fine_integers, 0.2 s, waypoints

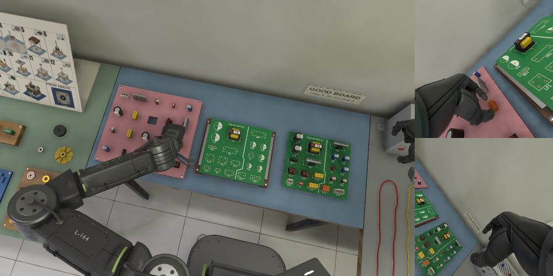R 439 -199 356, 0 0 -100, 97 26 0, 29, tips 13 10 104, 12 68 105, 6 37 63, -8 34 56, -18 32 50. L 439 297 46, 0 0 -100, -100 1 0, 11, tips 13 -21 104, 13 -54 105, 5 -36 62, -8 -34 55, -18 -33 50. Base. Camera 152 145 1009, 31 7 -95, 22 -98 0
43925,-19933,35640,19137,24890,-3,2947,1250,1025,10428,1213,6803,10507,552,3661,6263,-815,3356,5559,-1782,3249,5014,43872,29672,4575,22140,-22252,-9,1123,1329,-2129,10408,1317,-5420,10453,531,-3604,6187,-804,-3392,5507,-1755,-3264,4967,0,0,0

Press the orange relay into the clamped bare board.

43931,-19928,35636,19137,24890,-6,2955,1254,1030,10429,1214,6836,10509,554,3663,6230,-820,3402,5506,-1764,3252,5027,43877,29669,4583,22143,-22251,-7,1592,1250,-1924,10485,1296,-5942,10573,526,-3576,6227,-833,-3394,5575,-1804,-3272,5008,2,5,1
